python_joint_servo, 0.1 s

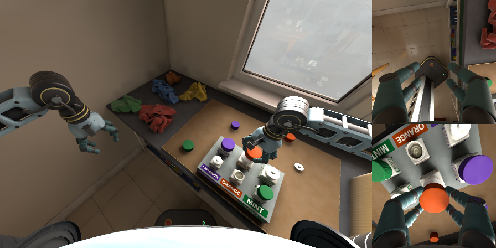R joints 78 79 -82 134 -95 89 -151, 349 -268 133, 1 -1 -100, 90 44 0, 36, tips 19 -25 130, 19 27 131, -19 26 131, -19 -26 131. L joints 81 81 -73 129 -86 97 1, 364 296 193, 0 0 -100, 68 -73 1, 51, tips 19 34 131, 19 -34 131, -19 -34 131, -19 34 131. Torso joints 638. Base. Head 0 51. Camera 128 0 583, 63 0 -78, 0 -100 0
right.servo_j([1.356, 1.382, -1.434, 2.343, -1.660, 1.546, -2.641])
right.gripper.move(0.036)
right.move_thumb(0.019, -0.025, 0.130)
right.move_index(0.019, 0.027, 0.131)
right.move_middle(-0.019, 0.026, 0.131)
right.move_ring(-0.019, -0.026, 0.131)
left.servo_j([1.417, 1.416, -1.276, 2.258, -1.500, 1.691, 0.019])
left.gripper.move(0.051)
left.move_thumb(0.019, 0.034, 0.131)
left.move_index(0.019, -0.034, 0.131)
left.move_middle(-0.019, -0.034, 0.131)
left.move_ring(-0.019, 0.034, 0.131)
torso.move(0.638)
base.move(0.000, 0.000, 0.000)
head.move(-0.003, 0.888)

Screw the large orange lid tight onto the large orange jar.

right.servo_j([1.333, 1.373, -1.448, 2.371, -1.682, 1.525, -2.691])
right.gripper.move(0.021)
right.move_thumb(0.019, -0.004, 0.122)
right.move_index(0.019, -0.007, 0.115)
right.move_middle(-0.019, -0.008, 0.116)
right.move_ring(-0.019, 0.008, 0.116)
left.gripper.move(0.052)
left.move_thumb(0.019, 0.033, 0.131)
base.move(0.000, 0.000, 0.001)
